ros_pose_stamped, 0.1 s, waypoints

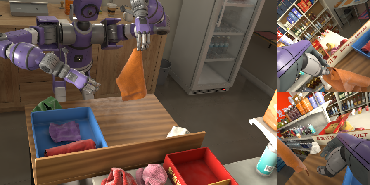R 531 -39 241, -21 84 -50, 97 25 0, 27, tips 15 26 124, 21 68 125, 4 68 125, -13 69 121. L 521 163 412, 15 6 -99, -97 18 -14, 0, tips 16 -39 126, 23 -51 126, 4 -48 126, -13 -47 121. Base. Camera 1634 -404 927, -75 41 -52, 39 91 16
right_pose: {position: {x: 0.5310, y: -0.0393, z: 0.2407}, orientation: {x: -0.531, y: -0.685, z: -0.307, w: 0.394}}
right_gripper: {position: 0.0269}
right_thumb: {thumb_x: 0.0151, thumb_y: 0.0260, thumb_z: 0.1239}
right_index: {index_x: 0.0209, index_y: 0.0682, index_z: 0.1251}
right_middle: {middle_x: 0.0038, middle_y: 0.0677, middle_z: 0.1254}
right_ring: {ring_x: -0.0127, ring_y: 0.0685, ring_z: 0.1215}
left_pose: {position: {x: 0.5209, y: 0.1629, z: 0.4122}, orientation: {x: -0.639, y: 0.765, z: -0.026, w: 0.076}}
left_gripper: {position: 0.0000}
left_thumb: {thumb_x: 0.0161, thumb_y: -0.0395, thumb_z: 0.1256}
left_index: {index_x: 0.0227, index_y: -0.0514, index_z: 0.1260}
left_middle: {middle_x: 0.0037, middle_y: -0.0483, middle_z: 0.1261}
left_ring: {ring_x: -0.0130, ring_y: -0.0474, ring_z: 0.1214}
base: {forward: 0.0000, left: 0.0000, turn_left: 0.000}

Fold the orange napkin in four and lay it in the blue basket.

right_pose: {position: {x: 0.5302, y: -0.0400, z: 0.2418}, orientation: {x: -0.530, y: -0.687, z: -0.306, w: 0.393}}
right_gripper: {position: 0.0266}
right_thumb: {thumb_x: 0.0153, thumb_y: 0.0258, thumb_z: 0.1239}
right_middle: {middle_x: 0.0039, middle_y: 0.0676, middle_z: 0.1254}
left_pose: {position: {x: 0.5210, y: 0.1628, z: 0.4120}, orientation: {x: -0.639, y: 0.765, z: -0.026, w: 0.076}}
left_thumb: {thumb_x: 0.0170, thumb_y: -0.0622, thumb_z: 0.1169}
left_index: {index_x: 0.0201, index_y: -0.0385, index_z: 0.1206}
left_middle: {middle_x: 0.0046, middle_y: -0.0422, middle_z: 0.1226}
left_ring: {ring_x: -0.0130, ring_y: -0.0473, ring_z: 0.1214}
base: {forward: 0.0002, left: -0.0006, turn_left: 0.000}
